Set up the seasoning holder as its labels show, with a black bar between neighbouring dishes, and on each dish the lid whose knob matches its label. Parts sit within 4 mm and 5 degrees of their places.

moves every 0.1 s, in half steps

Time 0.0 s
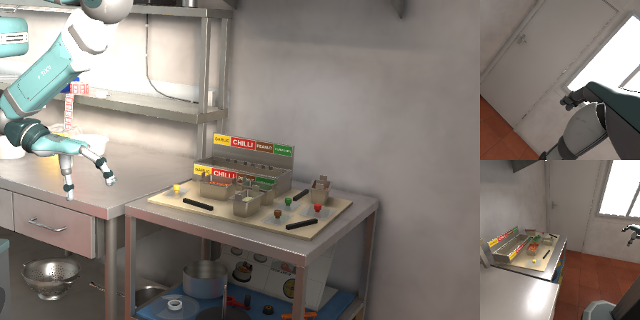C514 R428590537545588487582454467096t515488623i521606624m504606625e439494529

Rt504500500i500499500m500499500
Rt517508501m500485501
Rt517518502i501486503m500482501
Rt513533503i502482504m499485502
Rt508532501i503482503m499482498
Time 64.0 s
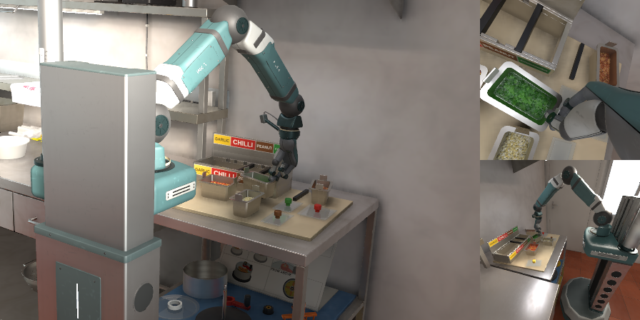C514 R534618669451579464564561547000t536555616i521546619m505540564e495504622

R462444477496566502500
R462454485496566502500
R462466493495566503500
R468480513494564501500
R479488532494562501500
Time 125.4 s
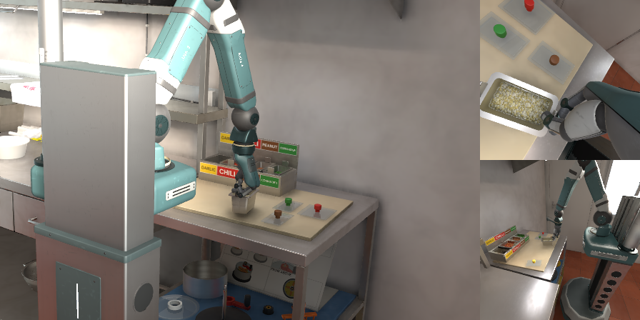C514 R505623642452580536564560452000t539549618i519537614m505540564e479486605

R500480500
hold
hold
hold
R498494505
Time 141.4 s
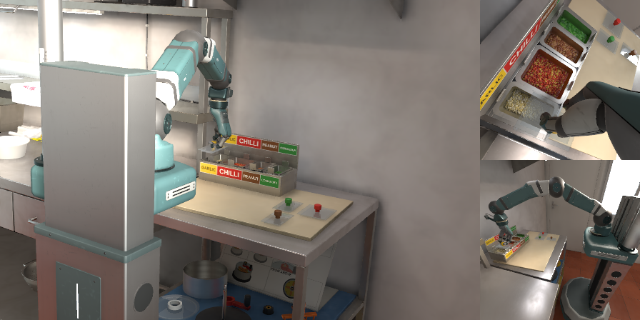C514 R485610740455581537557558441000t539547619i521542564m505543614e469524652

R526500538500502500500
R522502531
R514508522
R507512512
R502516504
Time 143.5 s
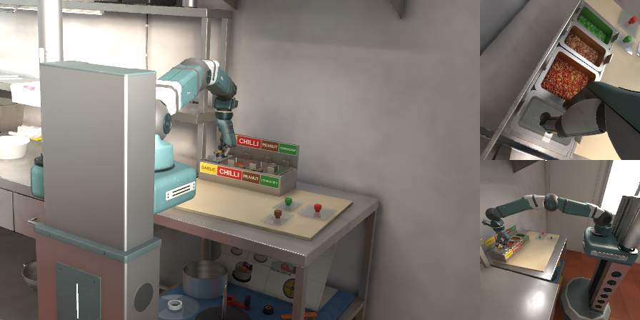C514 R489621747456581537556558441000t539547619i521542564m505543613e472542657

R498496496
R498498496
R498502496
R498502496
R499502498
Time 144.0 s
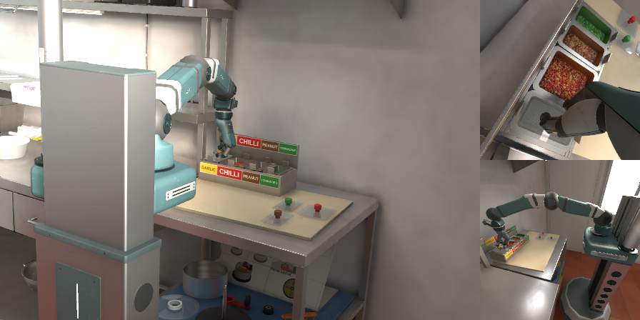C514 R489621746456581537556558441000t539547619i521542564m505543614e471540657

hold
hold
hold
Rt504491503m500500501
Rt503494501m500499501
Rt503496501
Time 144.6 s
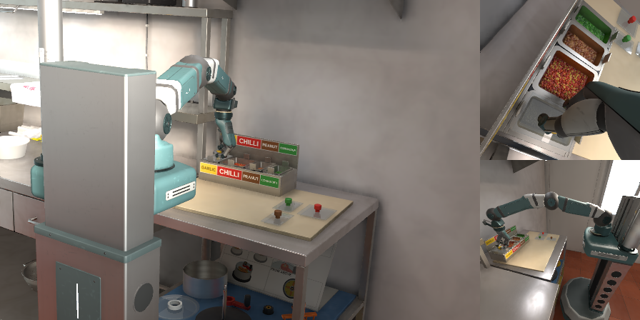C514 R489621746456582537556558441000t540544620i521542564m505543614e471540657

Rt503497500
Rt503502499
Rm500501500
Rt503503499
Rt502502499
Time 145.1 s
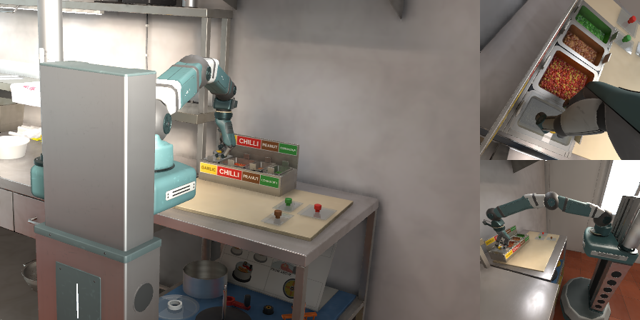C514 R489621746456581537556558441000t545543620i521542564m505543614e471540657

hold
Rt501500500
Rt501500500
hold
Rt502505498
hold
R499498498t501504498
R498492496t500502499
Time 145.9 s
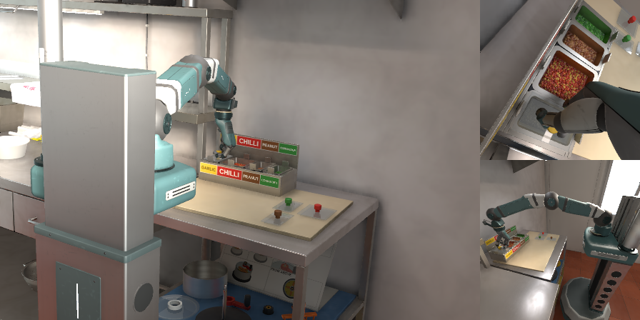C514 R489621746456581537556558441000t548548618i521542564m505543614e471540657

R496486497
R499480498t500502499
R500476496
R506472485500498500500
R512472473t499501499
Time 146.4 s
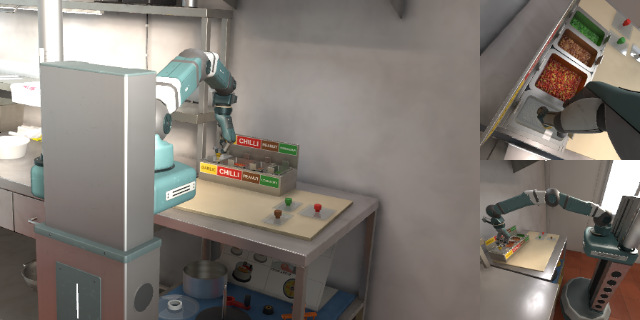C514 R489615744456581537557558441000t548550616i521542564m505543614e471534655

R522474453500496500500
R529478436500494500500t499501499
R535480419503494501500t500502499
R541482409503494501500t500502499
R544482405500494500500t500502499
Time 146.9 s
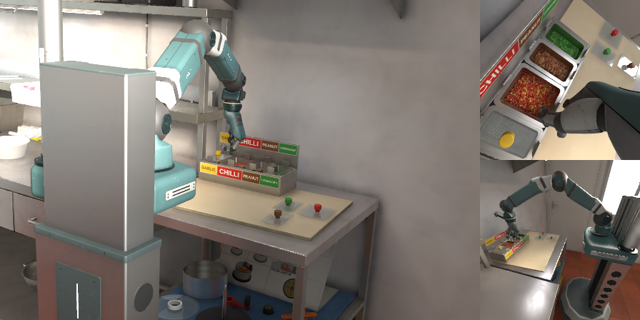C514 R497609726454581537559559445000t547552615i521542564m505543614e474513644

R543484403500494500500
R543486403500496500500
R541486404500498500500
R542490406500498500500
R542496406500498500500
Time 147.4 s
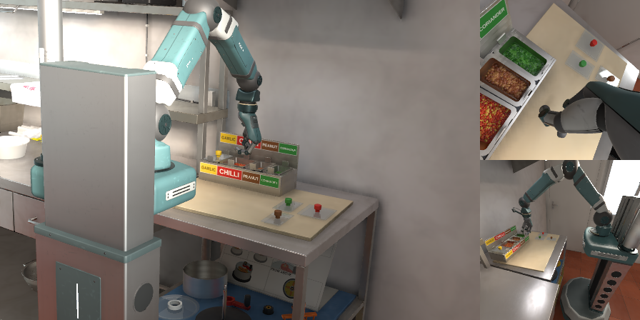C514 R509606701453580536561560448000t547553614i521542564m505543614e478498628

R542504406500498500500
R542512406
R541524409500502500500
R540532412
R539540412502502499500
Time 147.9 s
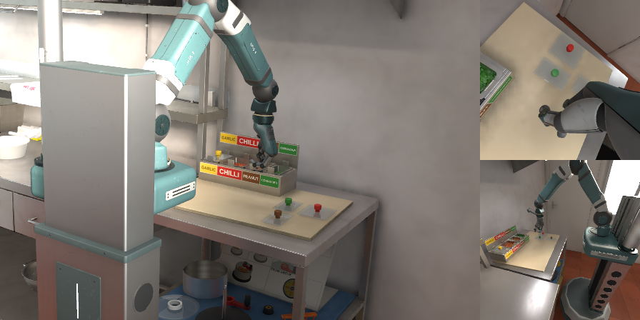C514 R520610676453580537561560448000t547553614i521542564m505543614e483493616

R538544415502504499500
R538546415
R538548415500504500500
R535546419502506499500
R532544425502506499500
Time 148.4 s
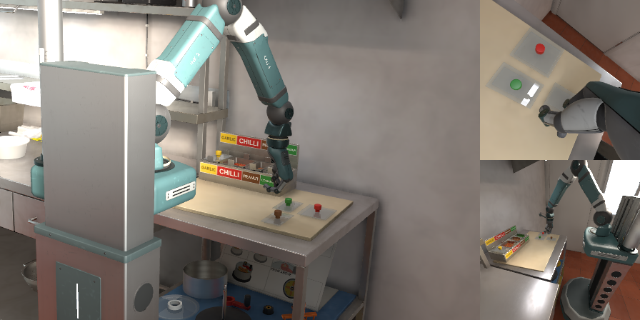C514 R530621655454580539559560447000t547553614i521542564m505543614e491494610

R526538440502504499500
R520532457500504500500
R512522475500502500500
R505512488
R501504497
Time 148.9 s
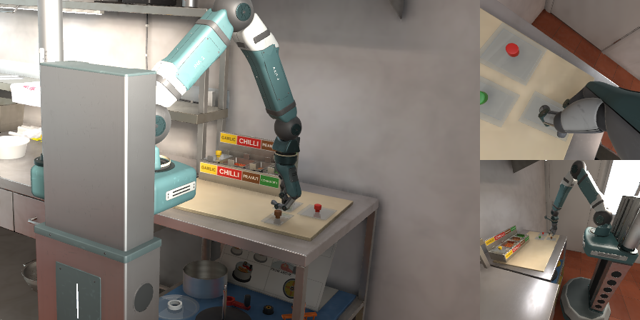C514 R535630643456580541558560445000t547553614i521542564m505543614e498497608

R500502500
hold
hold
R500508500t500496501
R500518500
